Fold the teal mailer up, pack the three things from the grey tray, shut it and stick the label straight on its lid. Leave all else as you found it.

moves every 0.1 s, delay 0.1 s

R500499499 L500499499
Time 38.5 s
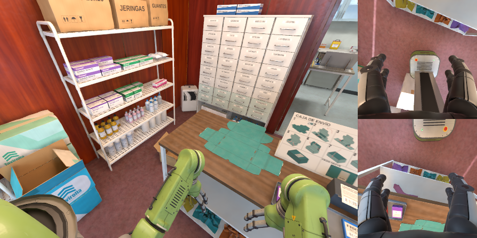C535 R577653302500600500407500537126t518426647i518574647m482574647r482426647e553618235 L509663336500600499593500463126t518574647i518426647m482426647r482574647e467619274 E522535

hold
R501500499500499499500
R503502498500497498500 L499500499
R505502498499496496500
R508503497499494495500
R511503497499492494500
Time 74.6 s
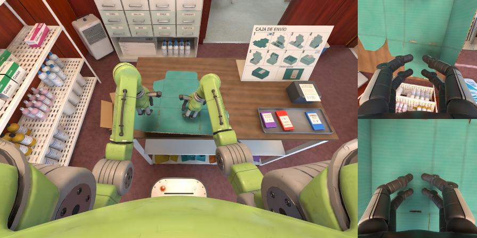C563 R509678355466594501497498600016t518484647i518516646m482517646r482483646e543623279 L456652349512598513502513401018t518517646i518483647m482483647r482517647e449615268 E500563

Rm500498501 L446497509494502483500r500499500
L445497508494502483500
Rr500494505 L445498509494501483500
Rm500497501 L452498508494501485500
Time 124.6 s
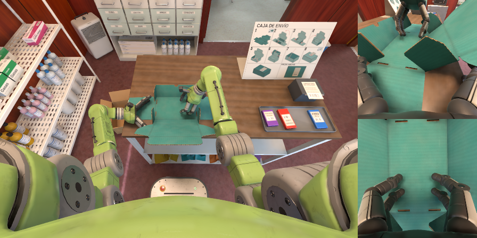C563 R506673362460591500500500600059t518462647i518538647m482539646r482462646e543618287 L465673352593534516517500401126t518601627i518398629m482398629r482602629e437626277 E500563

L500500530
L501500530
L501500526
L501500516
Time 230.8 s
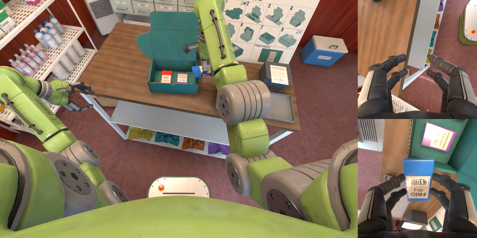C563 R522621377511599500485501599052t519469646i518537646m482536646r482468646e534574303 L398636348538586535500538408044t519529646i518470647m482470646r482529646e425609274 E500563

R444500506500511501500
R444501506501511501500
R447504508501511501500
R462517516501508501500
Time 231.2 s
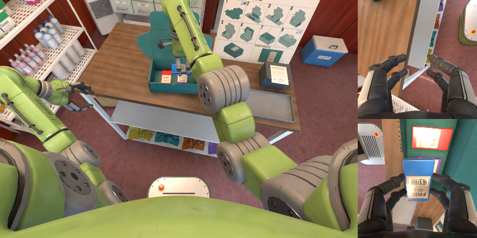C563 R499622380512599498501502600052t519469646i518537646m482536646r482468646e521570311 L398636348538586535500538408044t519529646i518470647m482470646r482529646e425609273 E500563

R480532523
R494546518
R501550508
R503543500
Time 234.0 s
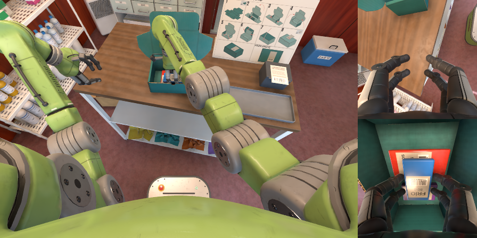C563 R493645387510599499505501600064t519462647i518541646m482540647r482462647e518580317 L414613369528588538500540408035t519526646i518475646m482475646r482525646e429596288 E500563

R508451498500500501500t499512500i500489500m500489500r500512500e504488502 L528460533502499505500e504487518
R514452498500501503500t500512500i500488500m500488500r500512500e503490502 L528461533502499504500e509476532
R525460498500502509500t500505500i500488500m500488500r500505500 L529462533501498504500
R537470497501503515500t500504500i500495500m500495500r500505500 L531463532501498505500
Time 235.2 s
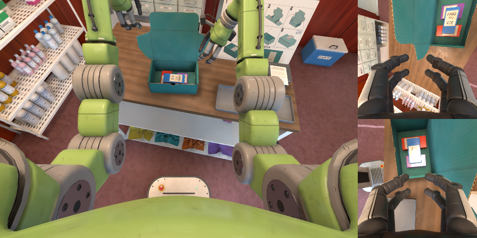C563 R530609386457590506514500599033t519475647i518524646m482524646r482476647e554578308 L463582403511590542497543410036t519526646i518474646m482474646r482526646e454573316 E500563

R535485515502506517500m500501500e530495511 L556497513502499503500
R525488530502508514500e525495521 L556497513502499503500
R512494540502509511500e516496527 L555497513501499503500
R500501542502509507500e508497526 L555497514501499503500
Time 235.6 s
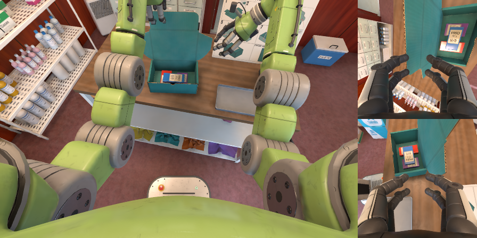C563 R542602395439578514523501597034t519475647i518525646m482525646r482475647e564574315 L486580409506590544497544410036t519526646i518474646m482474646r482526646e468566320 E500563

R488513530502506504500e498507518 L554497513502499503500
R478522516 L550497511
R474527507 L532496505502500501500
R474526505
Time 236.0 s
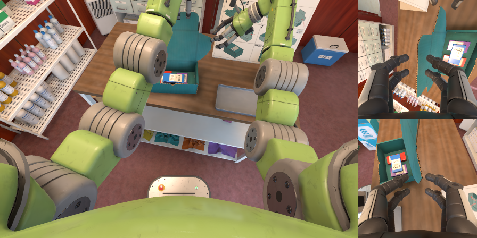C563 R537609406435574518529502596034t519475647i518525646m482525646r482475647e561578319 L508579414502590544496544410036t519526646i518474646m482474646r482526646e480556321 E500563

R482517503 L499500499
hold
hold
Rt500503500i500498500m500498500r500503500
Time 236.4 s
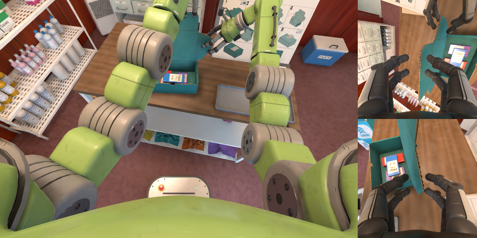C563 R532615408436574519529501596034t519475647i518525646m482525646r482475647e560581320 L509579415502589545496545411036t519526646i518474646m482474646r482526646e480556322 E500563

Rt500505500i500495500m500495500r500505500
Rt500505500r500505500
Rt500505500i500495500m500495500r500505500
Rt500505500i500495500m500495500r500505500
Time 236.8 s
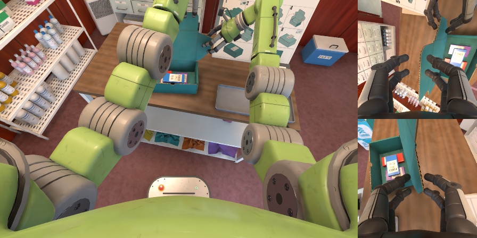C563 R532615408436574519530501596024t519480647i518521646m482521646r482480647e559581320 L509579415502589545496545411036t519526646i518474646m482474646r482526646e480557322 E500563

Rt500505500i500495500m500495500r500505500
Rt500505500i500495500m500495500r500505500
Rt500505500i500495500m500495500r500505500
Rt500505500i500495500m500495500r500505500
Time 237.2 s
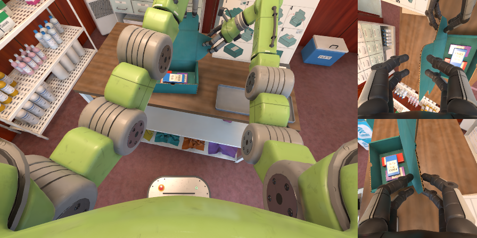C563 R532615408436574519530501596012t519487647i518515646m482515647r482485647e559581320 L509579415502589545496545411036t519526646i518474646m482474646r482526646e480557322 E500563

Rt500505500i500495500m500495500r500505500
Rt500505500i500495500m500495500r500505500
Rt500503500i500495500m500499500r500505500
Rt500499500i500495500r500506500
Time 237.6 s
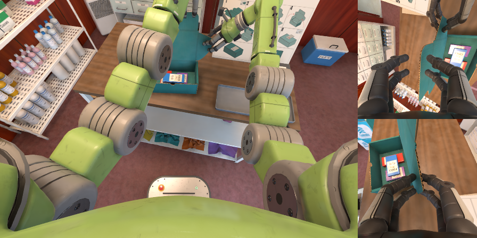C563 R532615408436574519530501596002t519492647i518509647m482511647r482491647e559581320 L509579415502589545496545411036t519526646i518474646m482474646r482526646e480557322 E500563

Rt500504498i500496498m500494498r500504498
Rt500509495i500489494m500486494r500510494
Rt500514493i500483490m500480490r500516490
R499499498t500515493i500482490m500480490r500518490
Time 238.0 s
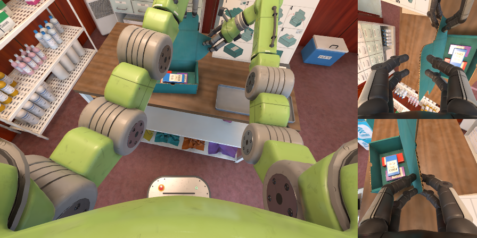C563 R532615408436574519529501596000t519492646i518507646m482509646r482494646e559581320 L509579415502589545496545411036t519526646i518474646m482474646r482526646e480557322 E500563

Rt500514494i500482491r500517491
hold
Rt500513494
hold
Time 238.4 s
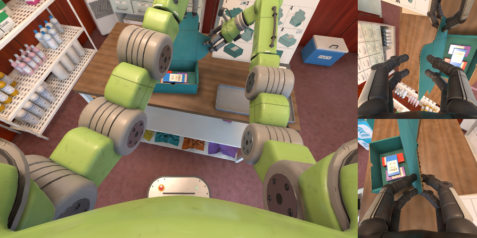C563 R532615407436574519529501596000t519494646i518507646m482508646r482494645e559581320 L509579415502589545496545411036t519526646i518474646m482474646r482526646e480557322 E500563

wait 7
R499498498 L497499498
hold
hold
L498500497
hold
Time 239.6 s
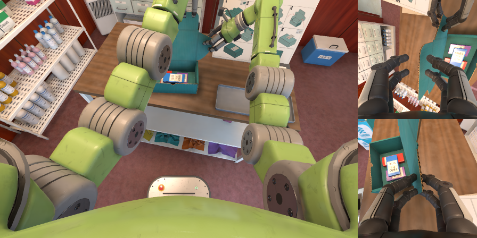C563 R532615407436574519529501596000t519494646i518507646m482508646r482494645e559581320 L508579414502589545496545411036t519526646i518474646m482474646r482526646e480557321 E500563

Rt500514493i500479489m500479490r500518491
Rt500522487i500469480m500469481r500529482 L498510496
Rt500526484i500464475m500464476r500533477 L498524494
Ri500464474r500534477 L498530488
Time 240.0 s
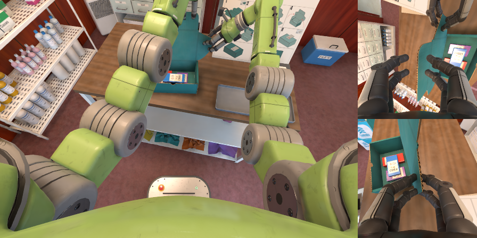C563 R532615407436574519529501596000t519494646i518507646m482508646r482495645e559581320 L508584414502589545496545411036t519526646i518474646m482474646r482526646e480562321 E500563

Rr500533477 L498524482
L498514473499499500500
L498505467
R499499498 L498503464498500500500
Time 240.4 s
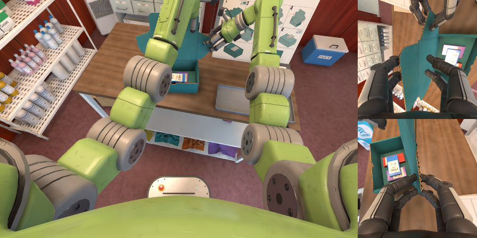C563 R532614407436574519529501596000t518493646i518506645m482508646r482495645e560581320 L508590404502589545497545411039t519526646i518471647m482472647r482526646e479574315 E500563

Ri500466476r500532478 L497509465i500504499m500503500
Ri500469478 L497518471499500501500i500507499
Rt500529483i500471480m500463475 L498528477502500501500i500510498m500505499
R500497500 L498535486506500500500i500512498m500506499
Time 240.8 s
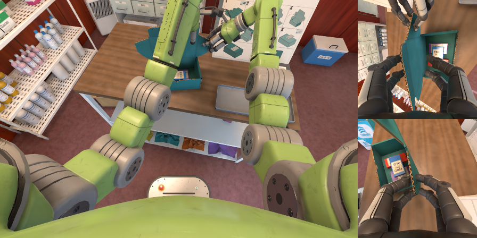C563 R532615407435574519528500596000t518490647i518502644m482509647r482497645e559582320 L507596393502588547496547412043t519526646i518466647m482470647r482526646e478585306 E500563

Rt501530482i500472481m500462474r500530479 L498538494511500500500i500513498m500507499
L498536501514500500500i500512498m500507499
L498531504514500500500i500510498m500508499
L499513502504500500500i500501500m500512499
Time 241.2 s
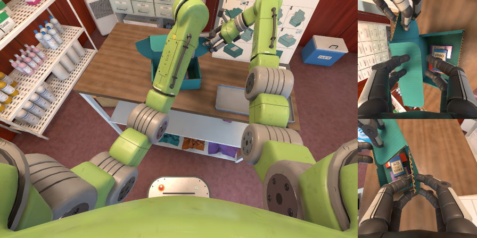C563 R532615408435574519529500596000t518493646i518505645m482508646r482496646e560582320 L507607392503577563496563423031t519526646i518479645m482472646r482526646e475603297 E500563

Ri500468478r500531478 L499491498491499500500i500496501
L499472499483499501500i500494501m500505500
L499466501482500501500i500496501
L498462506486501500500m500500501
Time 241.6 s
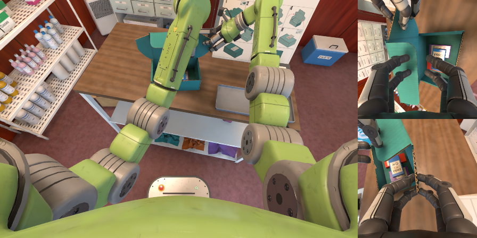C563 R532614408436574519529501596000t518493646i518505645m482508646r482496645e559581320 L507600392501587549496549413035t519526646i518475646m482480646r482526646e477589304 E500563

L495464511489500499500m500498501
L480473513490500495500m500496500e488460524
L461485512490499489500m500495500e471476521
L447495511489498485500
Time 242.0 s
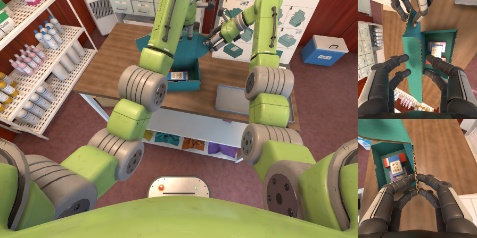C563 R532616407436574519529501596000t518493646i518505645m482508646r482496645e559582320 L500591397507593535499535406036t519526646i518474646m482477646r482526646e472574313 E500563

L443498510489498483500
L443499509489498483500
L444499509489498484500
L445499509489498484500
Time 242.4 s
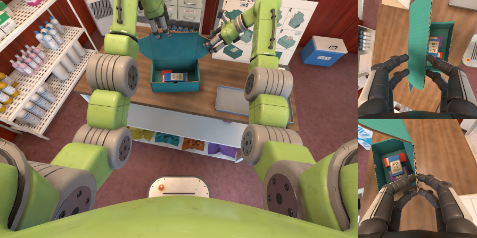C563 R532616407436574519529501596000t518493646i518505645m482508646r482496645e560582320 L478591401528594520508519402036t519526647i518474646m482474646r482526646e455566318 E500563

Re500500502 L446500509489498484500t499499500e457480519
Re500501502 L449505509491498484500e458489520
Re500502502 L453512509493497484500e460495517
L460525509497495483500
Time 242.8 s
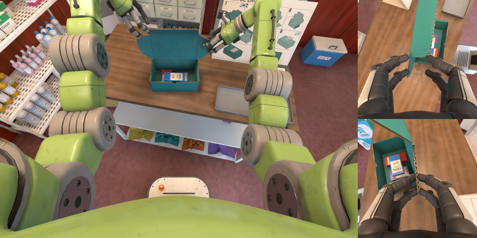C563 R532617407436574519529501596000t518493646i518506645m482508646r482496645e560584320 L458594405549587508514502401036t518526647i518474646m482474646r482526646e438561325 E500563

L467536510501494483500
L482541509502494486500
L498538508503496491500
L512533506502498496500
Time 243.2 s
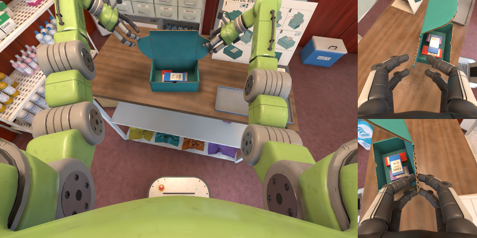C563 R533617407436574519529501596000t518493646i518506645m482508646r482496645e560584320 L450609410565575513521499402035t518526647i518474646m482474646r482526646e429570326 E500563

L520528504501499499500
L517517502
hold
hold
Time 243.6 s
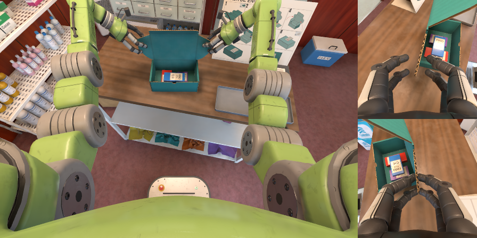C563 R532617407436574519529501596000t518493646i518506645m482508646r482496645e560584320 L455617411565575514521500402035t518526647i518474646m482474646r482526646e431575327 E500563

Lt501498500i500501500m500501500r500499500
Rm500463473r500531479 Lt501495500i500505500m500505500r500495500
hold
Lt500495500i500505500m500505500r500495500
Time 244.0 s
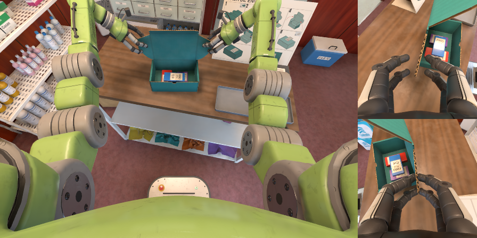C563 R532617407436574519529501596000t518493646i518506645m482508646r482496645e560584320 L455617411565575514522500402028t519522647i518478646m482478646r482522647e431576327 E500563

Lt500495500i500505500m500505500r500495500
Lt500495500i500505500m500505500r500495500
Lt500495500i500505500m500505500r500495500
Lt500495500i500505500m500505500r500495500
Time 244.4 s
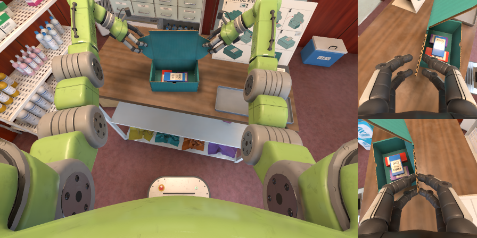C563 R532617407436574519529501596000t518493646i518506645m482508646r482496645e560584320 L455617411565575514522500402016t519515647i518483646m482483646r482517647e431576327 E500563

Lt500495500i500505500m500505500r500495500
Lt499500500i500505500m500505500r500495500
Lt500501500i500505500m500505500r500495500
Li500505500m500505500r500495500
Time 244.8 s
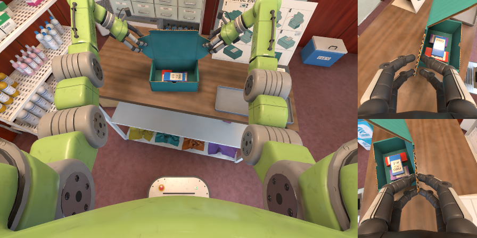C563 R532617407436574519529501596000t518493646i518506645m482508646r482496645e560584320 L455617411565575514522500402008t518514647i518489647m482489647r482511647e431576327 E500563

Li500505500m500505500r500495500
Li500505500m500500499r500495500
Lt500491497i500510495m500511495r500490495
Lt500481491i500523486m500526485r500476485
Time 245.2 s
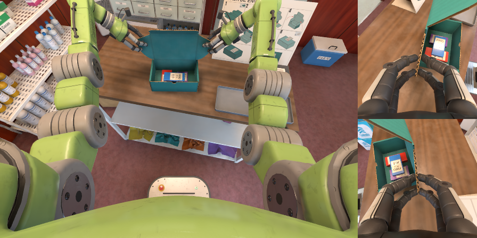C563 R532617407436574519529501596000t518493646i518506645m482508646r482496645e560584320 L455617411565575514521500402001t519513647i518496646m482491647r482506647e431576327 E500563

Lt500474485i500532476m500537475r500466475
Lt500475485m500537474r500466475
Lm500536475
hold
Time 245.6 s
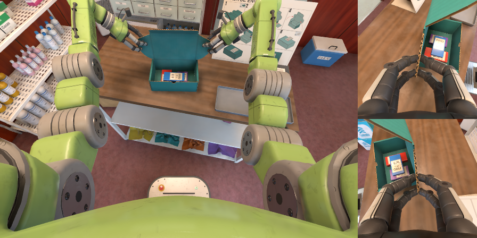C563 R532617407436574519529501596000t518493646i518506645m482508646r482496645e560584320 L455617411565575514521500402000t519510645i518497644m482493646r482505645e431576327 E500563

Lr500467476
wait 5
R499499496500508500500t500526484i499470480m499465476r499528482 L500498495500492500500t500479488i500528480m500534478r500469480
R497499494500516500500t501523486i499474484m499469480r499524486 L501498491500484500500t500482490i500525484m500530481r500473483e505538479
R496499492500520500500t501521488i499477487m499472482r499521488 L502499487500480500500t500484492i500522487m500527484r500476486
R495499491500520500500t500519489i499480488m499474484r499518490 L503498488501480499500t500485493i500520489m500525486r500479488
